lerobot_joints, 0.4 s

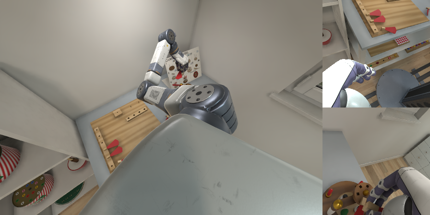R joints 52 16 62 83 -81 -106 73, 313 -674 1094, 4 -6 -100, -96 -27 -2, 8, tips 15 34 125, 24 56 125, 6 58 125, -10 42 56, -22 42 51. L joints -57 39 48 133 95 -92 -11, 151 333 1036, -57 -37 -74, -79 49 37, 96, tips 15 12 123, 21 -106 124, 4 -106 125, -13 -107 122, -28 -104 102. Torso joints 850. Base. Head -58 55. Camera 88 -61 1551, 30 -49 -82, -85 -53 0
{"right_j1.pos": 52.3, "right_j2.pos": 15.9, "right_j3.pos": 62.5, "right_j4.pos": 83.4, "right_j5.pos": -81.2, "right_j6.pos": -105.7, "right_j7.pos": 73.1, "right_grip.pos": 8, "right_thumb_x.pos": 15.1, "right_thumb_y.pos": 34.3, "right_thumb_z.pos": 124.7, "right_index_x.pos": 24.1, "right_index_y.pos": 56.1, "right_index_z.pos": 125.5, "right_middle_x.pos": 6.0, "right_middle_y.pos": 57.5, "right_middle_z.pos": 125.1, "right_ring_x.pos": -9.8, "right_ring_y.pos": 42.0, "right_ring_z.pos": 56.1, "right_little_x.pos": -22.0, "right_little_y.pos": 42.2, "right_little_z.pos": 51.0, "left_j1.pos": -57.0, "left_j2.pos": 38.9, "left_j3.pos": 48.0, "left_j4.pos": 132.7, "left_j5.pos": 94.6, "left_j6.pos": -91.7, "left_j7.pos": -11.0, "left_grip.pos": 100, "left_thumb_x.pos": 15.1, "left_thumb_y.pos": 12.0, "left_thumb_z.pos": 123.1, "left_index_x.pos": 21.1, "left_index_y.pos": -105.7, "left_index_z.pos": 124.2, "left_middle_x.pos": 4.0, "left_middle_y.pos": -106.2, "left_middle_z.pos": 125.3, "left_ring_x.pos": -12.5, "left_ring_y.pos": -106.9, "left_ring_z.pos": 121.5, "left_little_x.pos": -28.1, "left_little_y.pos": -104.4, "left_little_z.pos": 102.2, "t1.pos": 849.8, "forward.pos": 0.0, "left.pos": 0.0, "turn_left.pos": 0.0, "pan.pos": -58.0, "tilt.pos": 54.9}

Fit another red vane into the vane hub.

{"right_j1.pos": 55.2, "right_j2.pos": 15.9, "right_j3.pos": 74.5, "right_j4.pos": 85.0, "right_j5.pos": -90.1, "right_j6.pos": -104.3, "right_j7.pos": 84.6, "right_grip.pos": 0, "right_thumb_x.pos": 16.3, "right_thumb_y.pos": 46.6, "right_thumb_z.pos": 121.3, "right_index_x.pos": 22.6, "right_index_y.pos": 49.4, "right_index_z.pos": 123.0, "right_middle_x.pos": 5.7, "right_middle_y.pos": 52.7, "right_middle_z.pos": 123.1, "right_ring_x.pos": -9.9, "right_ring_y.pos": 42.1, "right_ring_z.pos": 56.0, "right_little_x.pos": -21.4, "right_little_y.pos": 41.5, "right_little_z.pos": 51.6, "left_j1.pos": -56.9, "left_j2.pos": 39.0, "left_j3.pos": 48.1, "left_j4.pos": 132.7, "left_j5.pos": 94.7, "left_j6.pos": -91.8, "left_j7.pos": -10.9, "left_grip.pos": 100, "left_thumb_x.pos": 15.1, "left_thumb_y.pos": 12.0, "left_thumb_z.pos": 123.1, "left_index_x.pos": 21.1, "left_index_y.pos": -105.7, "left_index_z.pos": 124.2, "left_middle_x.pos": 4.0, "left_middle_y.pos": -106.2, "left_middle_z.pos": 125.3, "left_ring_x.pos": -12.5, "left_ring_y.pos": -106.9, "left_ring_z.pos": 121.5, "left_little_x.pos": -28.1, "left_little_y.pos": -104.4, "left_little_z.pos": 102.2, "t1.pos": 849.5, "forward.pos": 0.0, "left.pos": 0.0, "turn_left.pos": 0.0, "pan.pos": -57.9, "tilt.pos": 54.9}
